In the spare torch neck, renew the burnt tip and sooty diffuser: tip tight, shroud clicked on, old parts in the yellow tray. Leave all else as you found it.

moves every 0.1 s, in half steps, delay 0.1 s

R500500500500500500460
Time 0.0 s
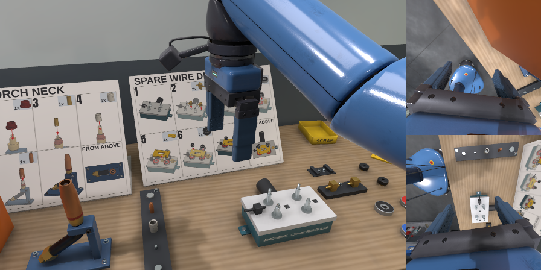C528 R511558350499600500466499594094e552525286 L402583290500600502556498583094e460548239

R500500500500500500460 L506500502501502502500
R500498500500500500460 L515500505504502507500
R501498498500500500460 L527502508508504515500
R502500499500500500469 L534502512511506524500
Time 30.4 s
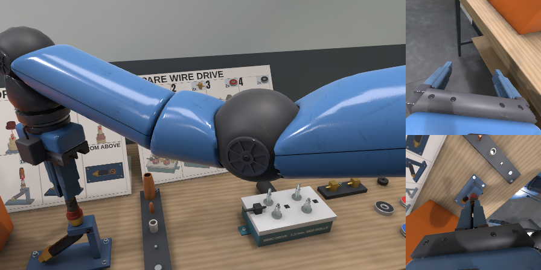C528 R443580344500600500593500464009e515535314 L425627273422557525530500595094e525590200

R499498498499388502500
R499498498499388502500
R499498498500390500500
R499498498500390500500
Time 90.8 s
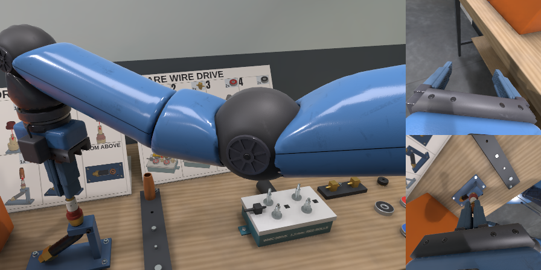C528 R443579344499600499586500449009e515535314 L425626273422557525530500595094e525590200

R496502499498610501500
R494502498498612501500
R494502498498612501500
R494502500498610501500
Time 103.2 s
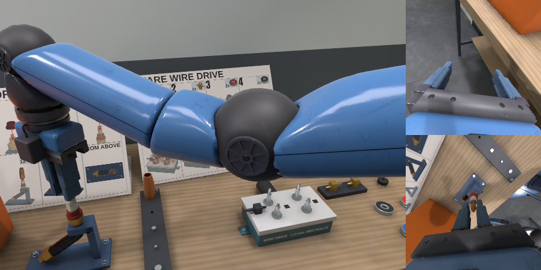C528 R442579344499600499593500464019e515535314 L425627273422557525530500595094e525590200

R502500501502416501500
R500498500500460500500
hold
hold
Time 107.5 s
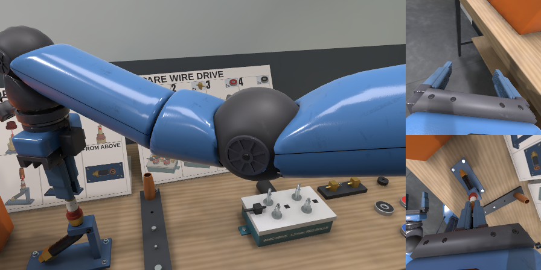C528 R443579344500600500518500598013e515535314 L425627273422557525530500595094e525590200

R500500500499492502500
R502500501499454502500
R502500501502412501500
R500498500502394501500
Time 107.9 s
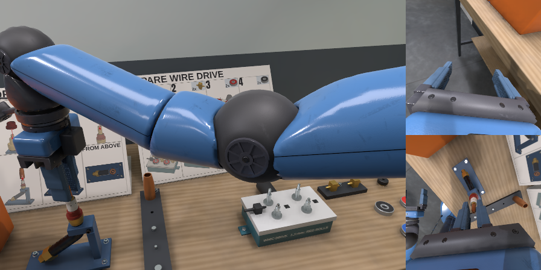C528 R442579344499600499503501600019e515535314 L425627273422557525530500595094e525590200

R500498500500390500500
R500498500500390500500
R500500500502390501500
R500500500502390501500
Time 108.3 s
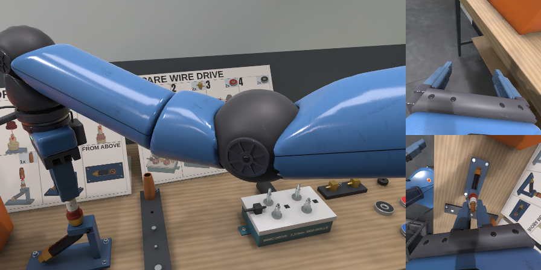C528 R442579344499600500429500571019e515535314 L425627273422557525530500595094e525590200

R501500498502390501500
R500498500502390501500
R500500500500390500500
R500500500500390500500
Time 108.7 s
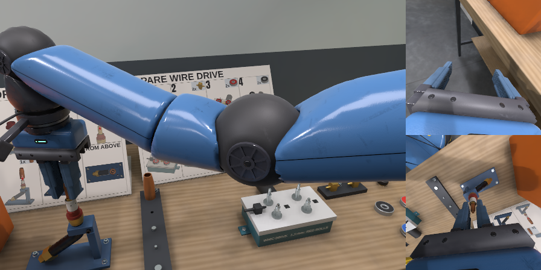C528 R442579344499600500400499494019e516536314 L425627273422557525530500595094e525590200

R500500500502390501500
R500498500502390501500
R501498498500392500500
R502500499500390500500
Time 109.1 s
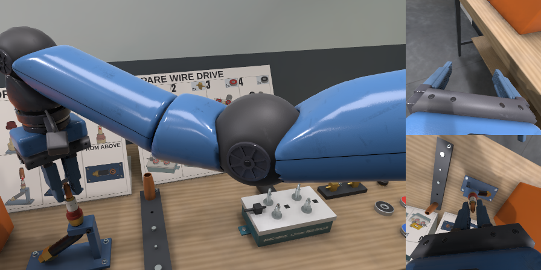C528 R442579344498600500446499416019e516536314 L425627273422557525530500595094e525590200

R502500501502390501500
R500500500502390501500
R500498500502390501500
R500498500502390501500
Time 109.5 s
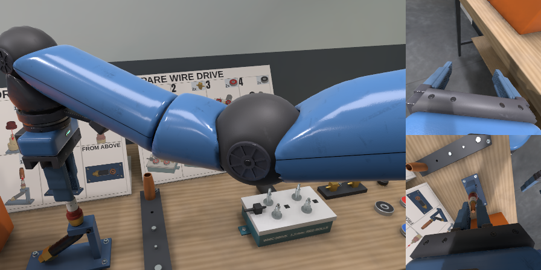C528 R442579344499600499526500403019e516536314 L425627273422557525530500595094e525590200

R500500500500390500500
R500500500500390500500
R500498500502390501500
R501500498502390501500
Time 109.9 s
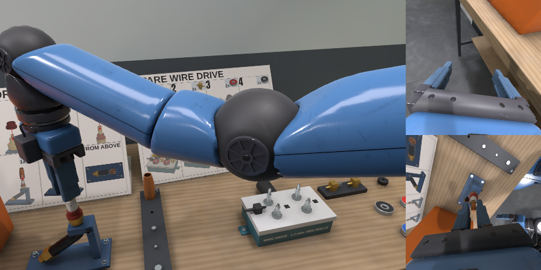C528 R442579344499600499584500445019e515535314 L425627273422557525530500595094e525590200

R501500498502390501500
R502500501501390502500
R502500501500398500500
R500500500500438500500
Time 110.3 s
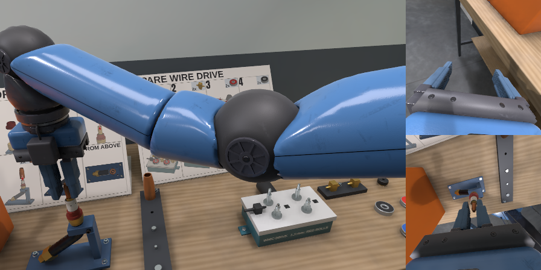C528 R442579343499600499597501526019e515536314 L425627273422557525530500595094e525590200

R498498499500478500500
hold
hold
R502500501500502500482
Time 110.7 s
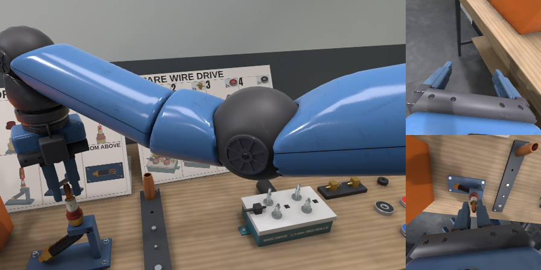C528 R442579344500600499585501552019e515535314 L425627273422557525530500595094e525590200

hold
hold
hold
hold
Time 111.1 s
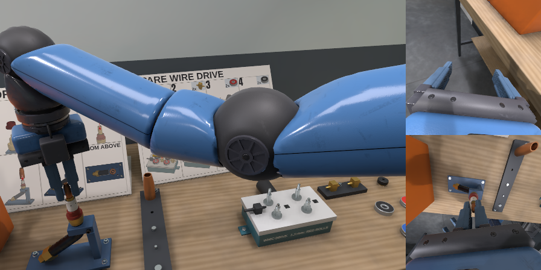C528 R443579344500600499586501551010e515535314 L425627273422557525530500595094e525590200

hold
R498498499499506502500
R498498499499546502500
R498498499500588500500
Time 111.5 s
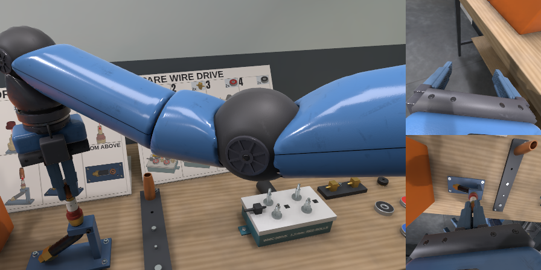C528 R443579344500600499589501545009e515535314 L425627273422557525530500595094e525590200

R498498499500606500500
R498498499499608502500
R498498499498610501500
R498498499498610499500
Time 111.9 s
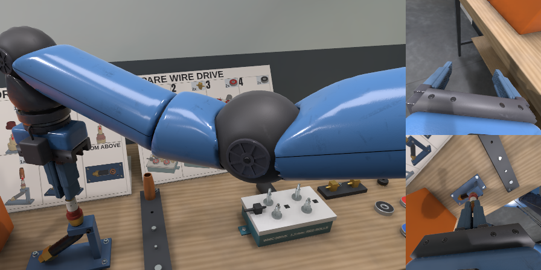C528 R443579344499600499595501468009e515536314 L425627273422557525530500595094e525590200

R498498499498610499500
R498498499499610502500
R498498499499610502500
R498498499498610499500
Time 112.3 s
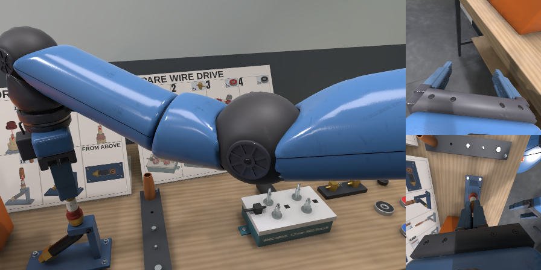C528 R443579344499600499540500408009e516536314 L425627273422557525530500595094e525590200

R498498499498610499500
R498498499498610499500
R498498499498610501500
R498498499498610501500
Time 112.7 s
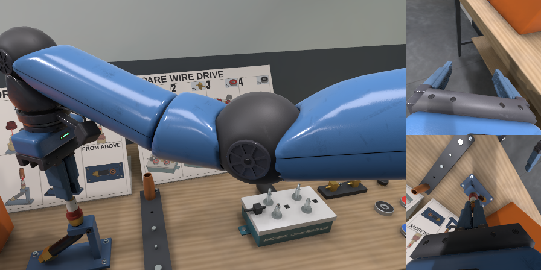C528 R443580344499600500458499409009e515536314 L425627273422557525530500595094e525590200

R498498499498610499500
R498498499498610499500
R499498498498608501500
R499498498498608501500
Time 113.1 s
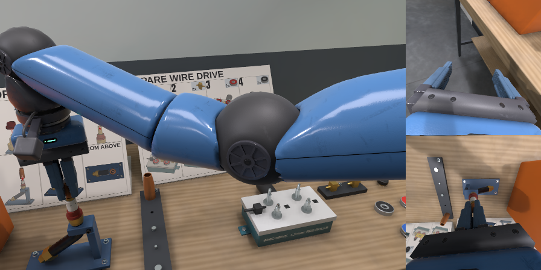C528 R443580344499600500405499470009e515536314 L425627273422557525530500595094e525590200

R498498499498610499500
R498500499498610499500
R498498499499610502500
R498498499499610502500
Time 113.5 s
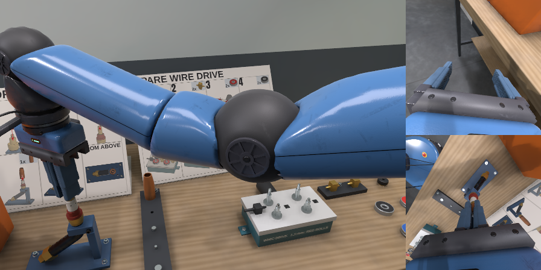C528 R443580344500600500413500550009e515535314 L425627273422557525530500595094e525590200

R498498499498610501500
R498498499498610501500
R498498499499610502500
R498500499500602500500
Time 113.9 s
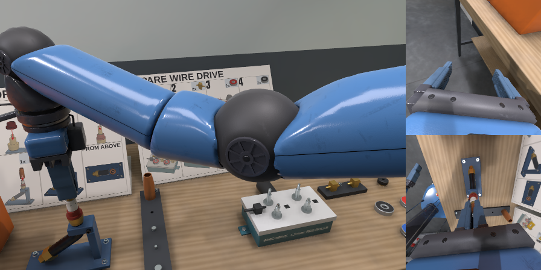C528 R443580344500600500479500598009e515535314 L425627273422557525530500595094e525590200

R498498499500564500500
R498498499499522502500
R498498499499504502500
hold
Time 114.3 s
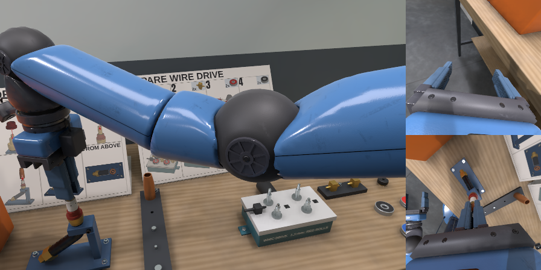C528 R443580344500600500518500598009e515535314 L425627273422557525530500595094e525590200

hold
R498498499499498502514
R498498499499498502509
hold
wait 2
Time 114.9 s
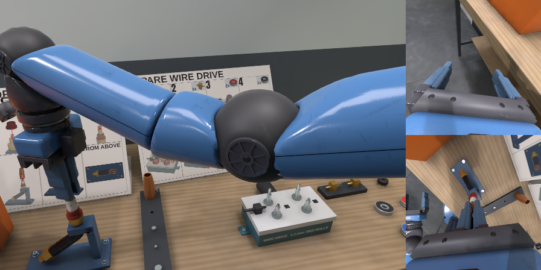C528 R443580344500600500518500598009e515535314 L425627273422557525530500595094e525590200

hold
R502502501500492500500
R502502501500454500500
R500500500500412500500
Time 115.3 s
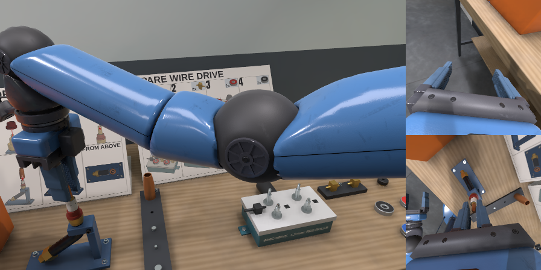C528 R442579344499600500516501599018e515535314 L425627273422557525530500595094e525590200

R500498500502394501500
R500498500502390501500
R501500498502390501500
R500500500500390500500
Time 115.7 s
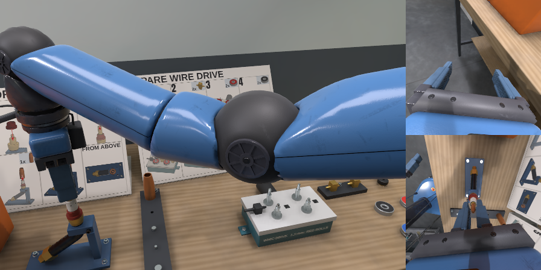C528 R442580344499600500445500584018e515536314 L425627273422557525530500595094e525590200

R500500500500390500500
R500498500502390501500
R502500499502390501500
R500500500500390500500
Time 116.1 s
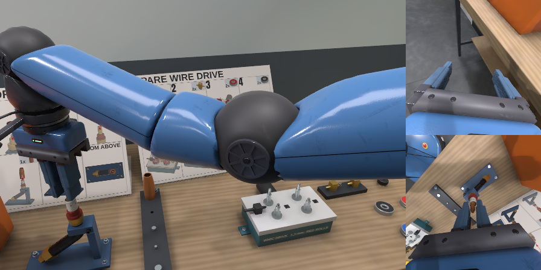C528 R442580344499600500400499505018e516536314 L425627273422557525530500595094e525590200

R500498500500390500500
R500498500502390501500
R500500500502390501500
R500500500500390500500
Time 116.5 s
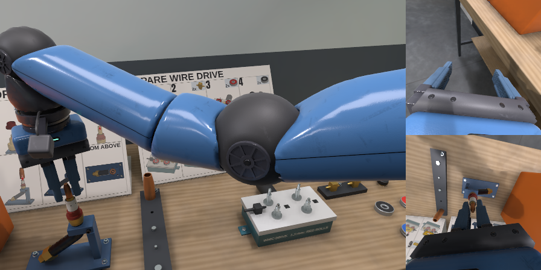C528 R442580344499600500422499437018e516536314 L425627273422557525530500595094e525590200

R500498500500390500500
R500498500501390502500
R500500500502390501500
R502500501502392501500
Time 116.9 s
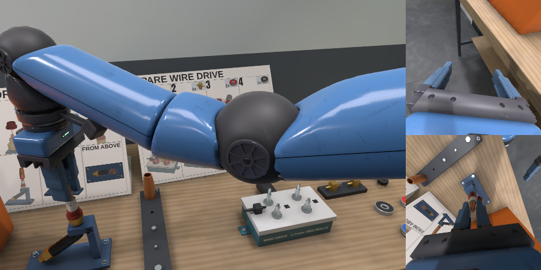C528 R442580344498600499505499400018e516536314 L425627273422557525530500595094e525590200

R501498498502390501500
R500500500502390501500
R500500500500390500500
R502500501500390500500
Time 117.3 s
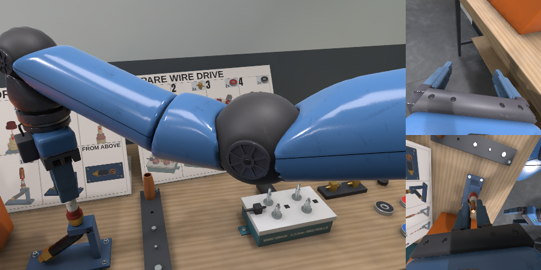C528 R442580344499600499571500429018e515536314 L425627273422557525530500595094e525590200

R502500501502390501500
R500500500502390501500
R501500498502390501500
R501498498501398502500
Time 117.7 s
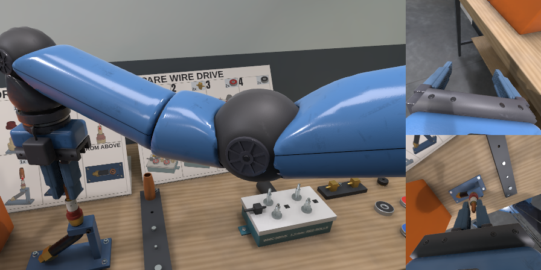C528 R442580344500600499599501516018e515535314 L425627273422557525530500595094e525590200

R500498500500438500500
R500500500500480500500
R500500500
R500500500500500500500
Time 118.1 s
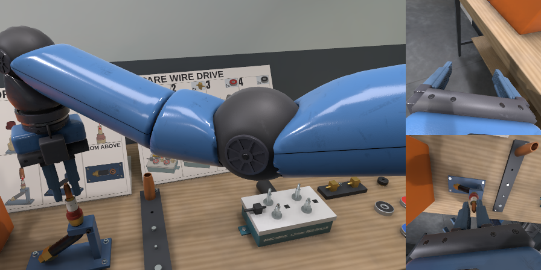C528 R442580344499600499586501551018e515535314 L425627273422557525530500595094e525590200

hold
hold
R502500501500500500482
hold
